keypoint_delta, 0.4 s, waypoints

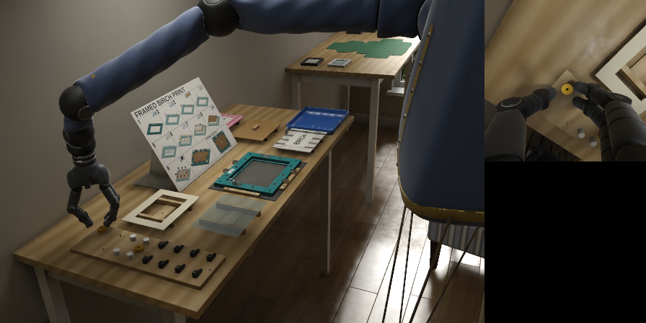R -454 717 1196, 0 100 -1, 98 0 20, 29, tips 0 -26 177, 15 25 178, -15 24 178. Base. Camera 773, -3 43 90, 100 6 0

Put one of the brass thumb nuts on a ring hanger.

R502523499495500499504499501t500500500i500500500m500500500 B500500500
